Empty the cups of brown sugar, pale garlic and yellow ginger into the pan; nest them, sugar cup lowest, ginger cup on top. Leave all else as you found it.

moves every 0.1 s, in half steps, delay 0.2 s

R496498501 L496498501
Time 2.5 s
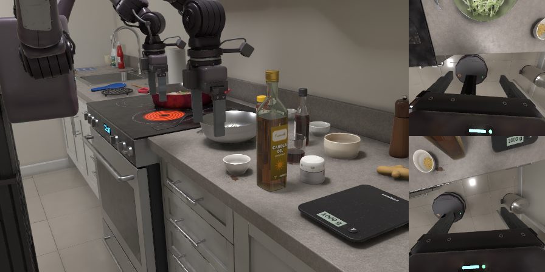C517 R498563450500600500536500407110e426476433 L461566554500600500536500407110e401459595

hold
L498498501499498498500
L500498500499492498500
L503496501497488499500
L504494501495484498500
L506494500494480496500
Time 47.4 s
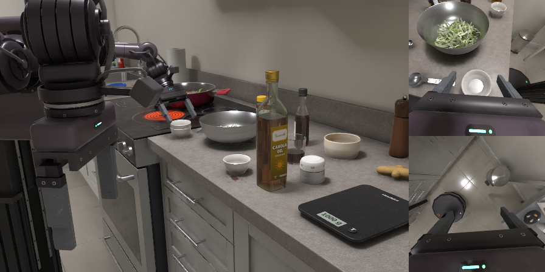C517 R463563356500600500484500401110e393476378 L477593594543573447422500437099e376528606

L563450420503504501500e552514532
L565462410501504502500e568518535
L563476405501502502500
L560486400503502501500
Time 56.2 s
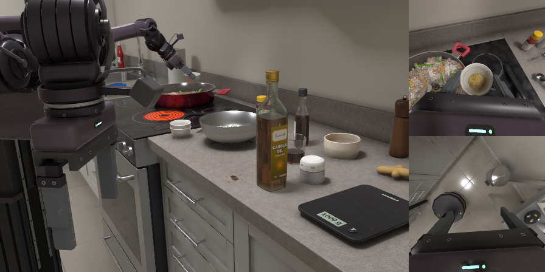C517 R463563356500600500484500401110e393476378 L482571694568571517515510402073e396524616

L463502598566538502500
L467500584575540503500
L473498565582540504500
L478498551587538505500
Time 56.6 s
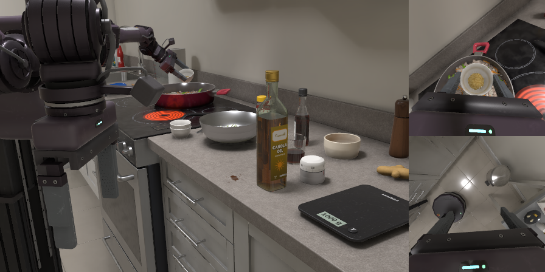C517 R463562356500600500484500401110e393476378 L474572717574562527489551414073e410521619

L483498536590534508500
L490498525591530510500
L493500515591524512500
L495500510592518514500
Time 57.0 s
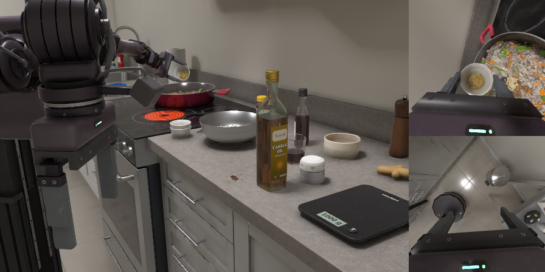C517 R463562356500600500484500401110e393476377 L470573727580544541467589469073e409528619

L496498506591512516500
L496496501591508516500
L498494501590504519500
L496494501583498519500e511554490
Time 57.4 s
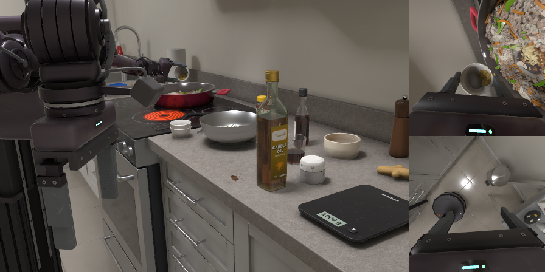C517 R463562356500600500484500401110e393476377 L470573730582520553457582536073e402537617

L497494499565496515500e511548490
L497496499544496510500e507536491
L499496496523498504500
hold
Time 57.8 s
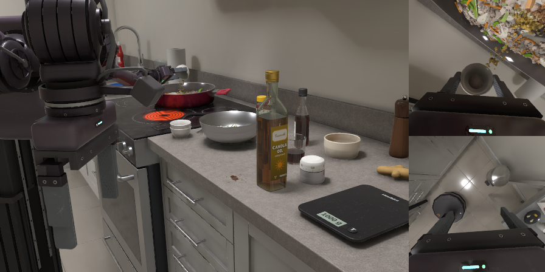C517 R463562356500600500484500401110e393476378 L470573731581499559448546572073e404547615

hold
L497496499
hold
hold
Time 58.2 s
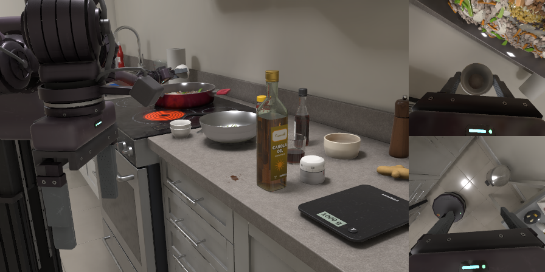C517 R463562356500600500484500401110e393476378 L470572730580496559447541574073e404550614

L497498497484504497500
L497498497465506491500
L498498494442508487500
L497500492422508484500
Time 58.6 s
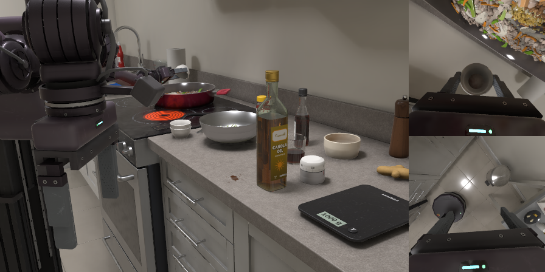C517 R463562356500600500484500401110e393476378 L470573730581500558449548571073e404549614

L500502487412506485500
L501502485408502486500
L501502478407494489500
L502502471406488492500
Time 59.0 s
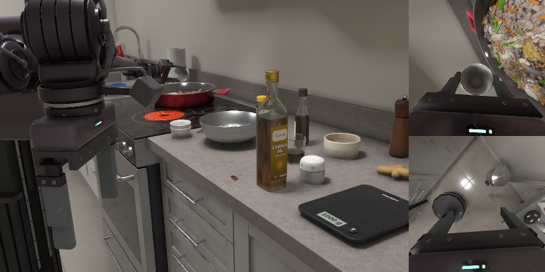C517 R463562356500600500484500401110e393476378 L470573729585523547459585533073e403540617

L501504461407484495500
L502504453408478497500e546462509
L504504441411474500500e531466504
L508506427414470503500e510470503
